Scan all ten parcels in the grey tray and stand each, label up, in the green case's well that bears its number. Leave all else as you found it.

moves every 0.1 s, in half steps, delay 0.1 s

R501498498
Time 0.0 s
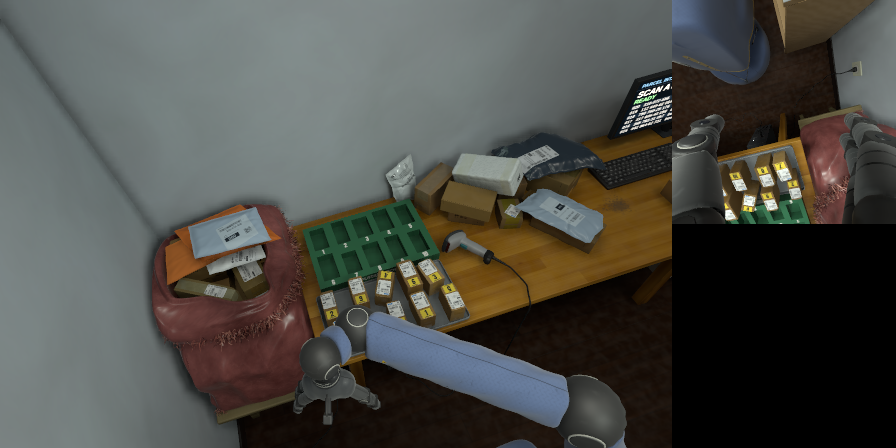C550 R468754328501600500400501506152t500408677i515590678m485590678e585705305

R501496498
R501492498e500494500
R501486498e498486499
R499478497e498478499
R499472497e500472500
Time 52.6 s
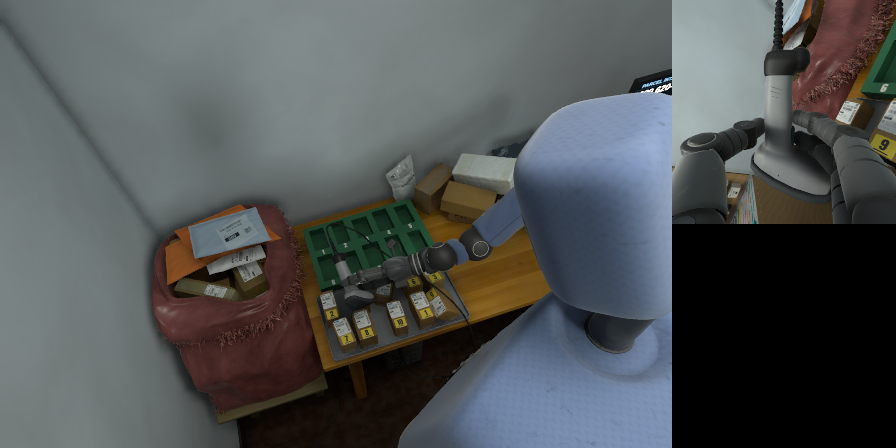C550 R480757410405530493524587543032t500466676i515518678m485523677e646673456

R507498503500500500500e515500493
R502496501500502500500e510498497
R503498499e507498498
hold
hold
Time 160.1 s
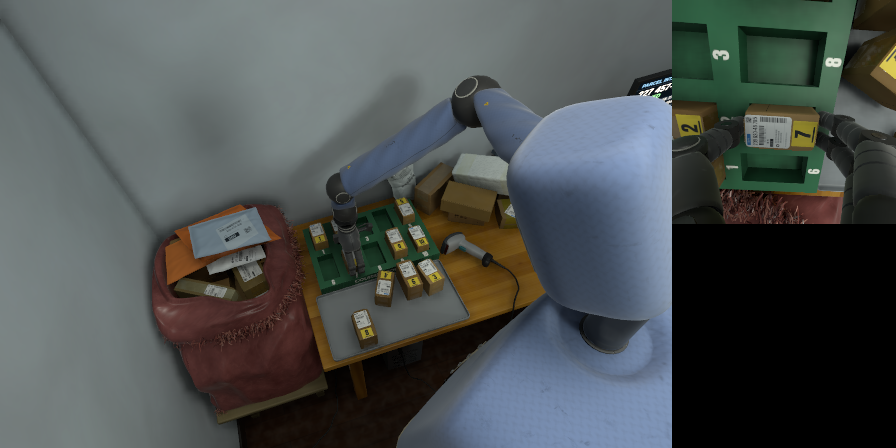C550 R476804462500600500528500404090t500439677i515552678m485552678e564652463

Rt500493500
Rt500498500
hold
Rt500501500
hold
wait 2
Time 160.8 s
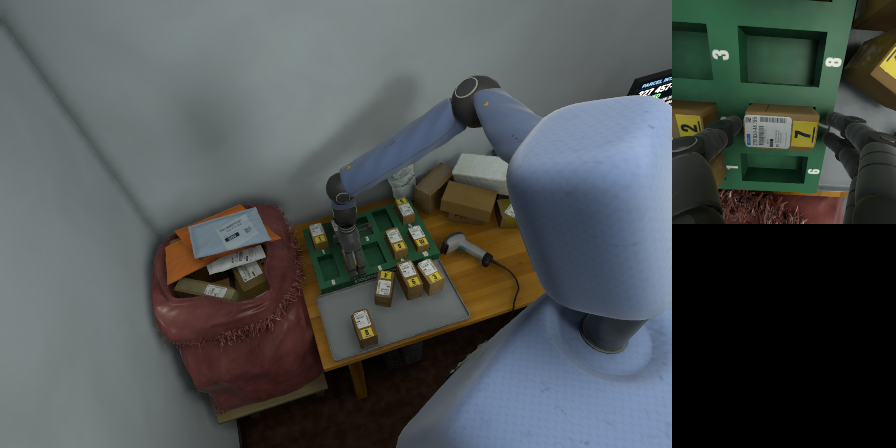C550 R476804462500600500528500404110t500433677i515566678m485566678e564652463

R499490497
R499478497
R502456494
R506428489500504500500
R521418474500512500500
R543428452500524500500e548464514
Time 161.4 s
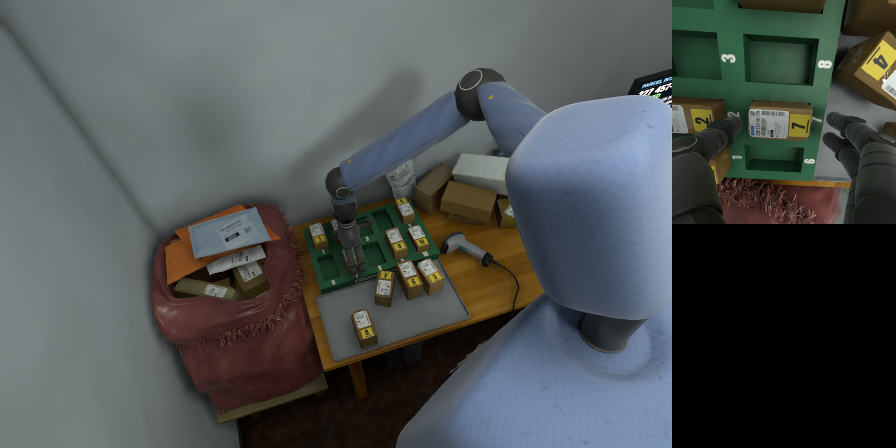C550 R477793461499600500526500403110t500433677i515566678m485566678e569644465

R563454429500534500500e557482513
R574484417499540497500e562506510
R580508412499542497500e561528508
R576518417498540499500e554530505
R560514431498534499500e544524503
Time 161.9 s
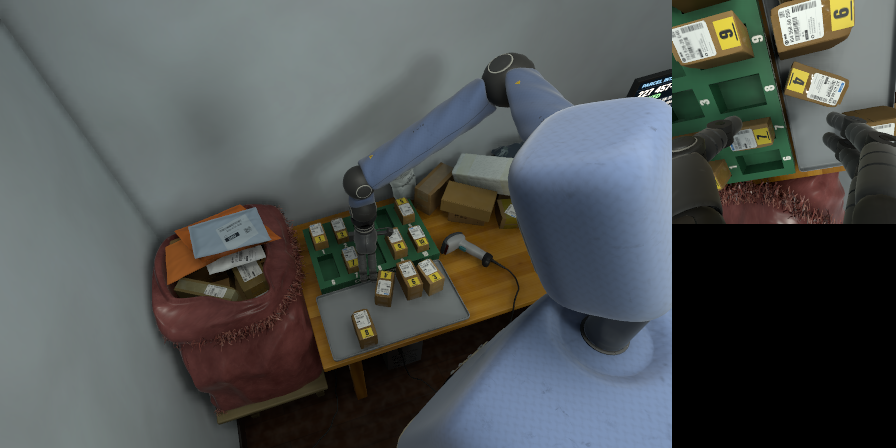C550 R494786443500600501494501400110t500433677i515566678m485566678e585644468

R536508454498522499500e525518501
R521504474498512499500e517514500
R509502486e509512499
R505498493
R502498494500502500500
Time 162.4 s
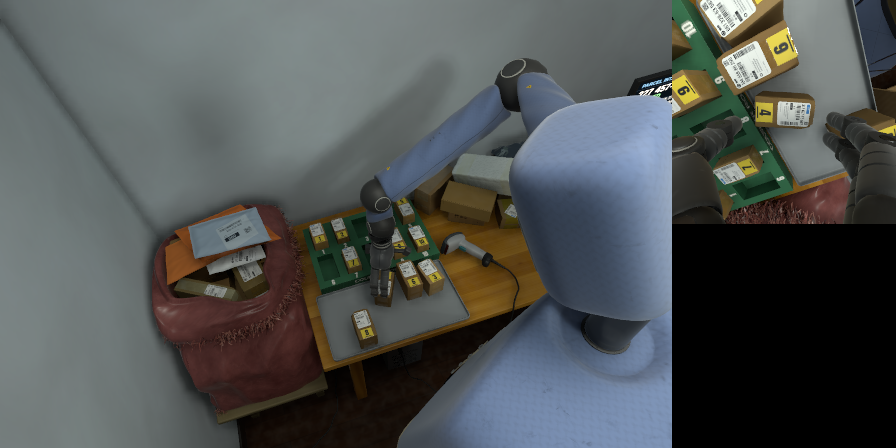C550 R502789434500600500480500402110t500433677i515566678m485566678e589647468

hold
hold
hold
R501504496501500498500
R501514496
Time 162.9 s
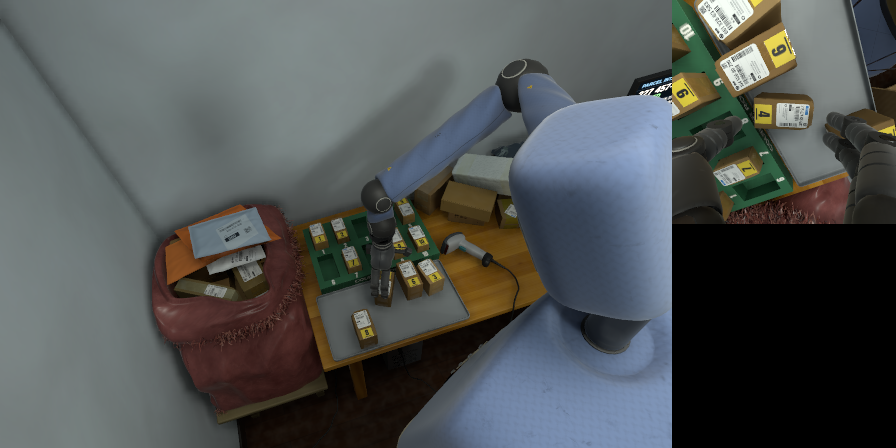C550 R503789434500600501478500402110t500433677i515566678m485566678e589647468

R501530496498502499500
R501540496
R501546496
R501544498
R501538498e489522496
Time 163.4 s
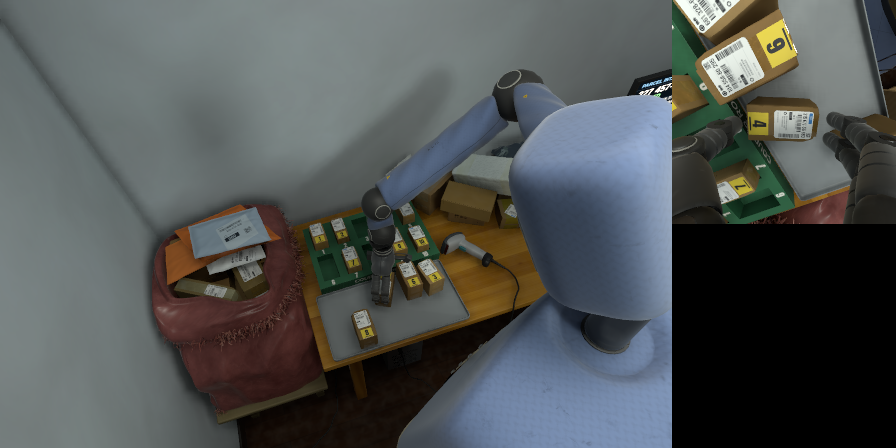C550 R503800434501600499478499403110t500433677i515566678m485566678e588655467

R499524497e493514497
R501510498e499512497
hold
hold
hold
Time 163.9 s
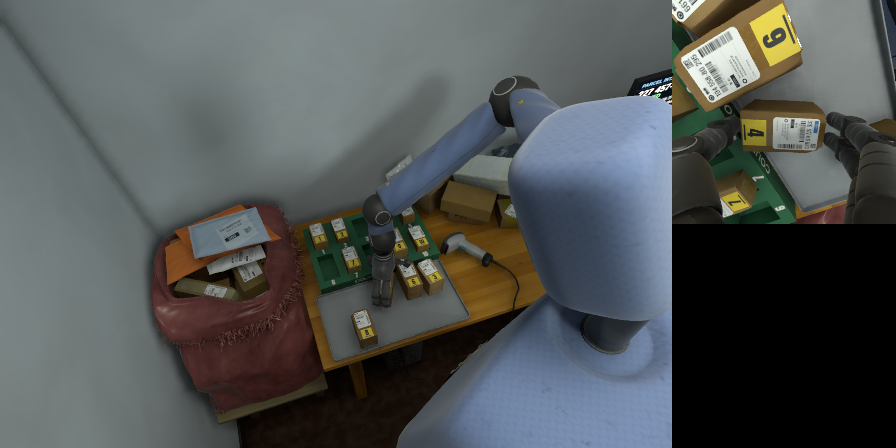C550 R503803434500600500478500403110t500433677i515566678m485566678e587657466

Rt500504500i500496500m500496500
Rt500505500i500495500m500495500
Ri500495500
Rt500503500i500495500m500495500
Ri500495500m500495500
Rt500502500i500495500m500495500
Rt500498500i500495500m500495500
Rt500503500i500497500m500498500
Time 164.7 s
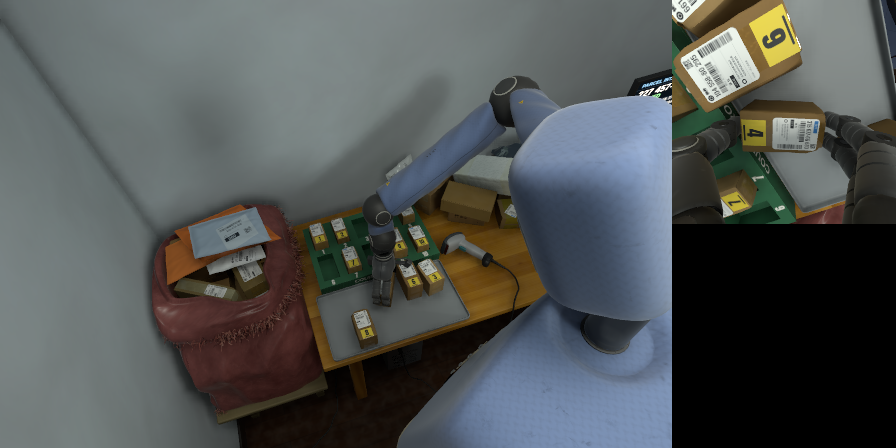C550 R503803434500600500478500403098t500436677i515557678m485557678e587657466

Rt500511500i500493500m500493500
Rt500519500i500489500m500488500
Rt500520500i500486500m500486500
Rt500521499i500484499m500484499
R500494496
R500482496
R499462497
R498432499
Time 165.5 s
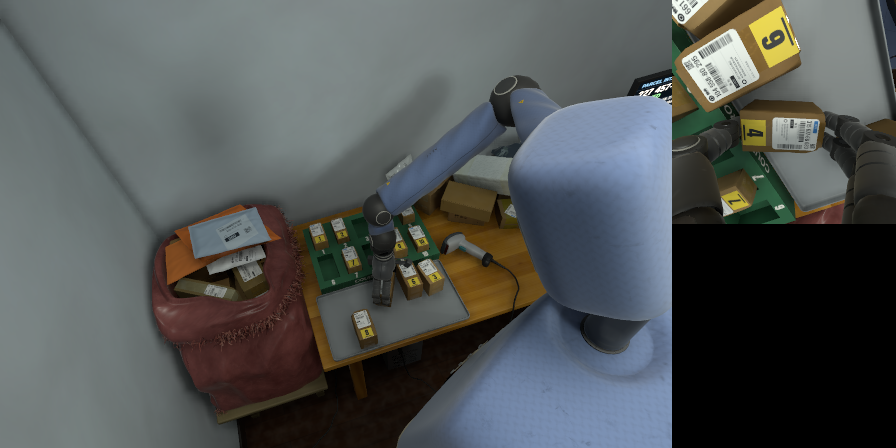C550 R503801433500600500478500403094t500439677i515556678m485556678e588655467

R497406501e512440507
R497392507501498498500e516426508
R499388521501494498500e523424507
R500398545501490498500e532430506
R502410569500486500500e536436501
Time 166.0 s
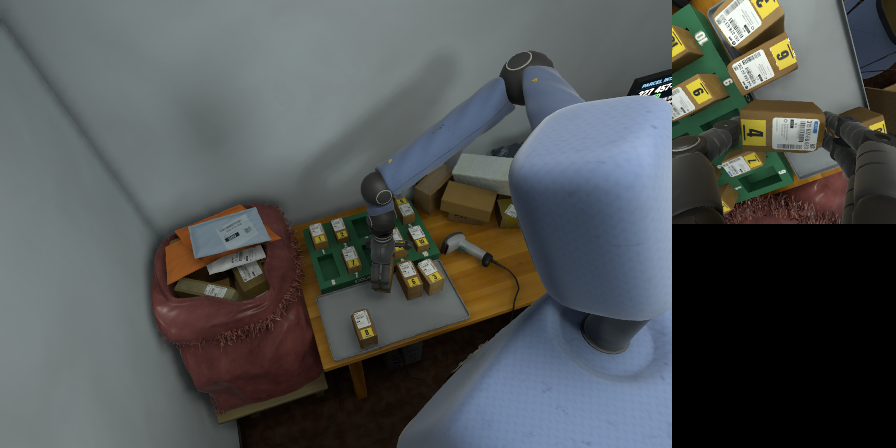C550 R503777437500600500480500402094t500439677i515556678m485556678e594637468

R504434593498482499500e534448500
R506460611499478497500e530464500
R503484623501476498500e511480500
R505508624501476498500e506502500
R507516624502476501500e498506499
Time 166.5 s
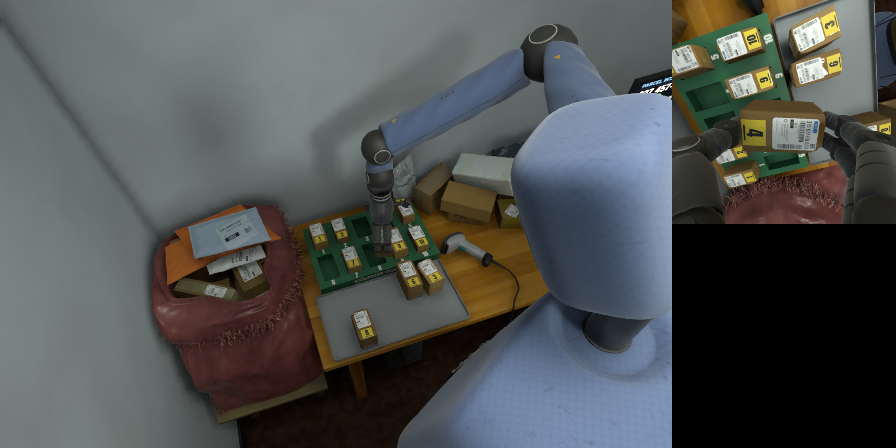C550 R504766464501600499499499400094t500439677i515556678m485556678e599628468

R509518625502474501500e494506500
R506518626502474501500e478506500
R507526618503476499500
R503542599504480501500
R505560579504484501500
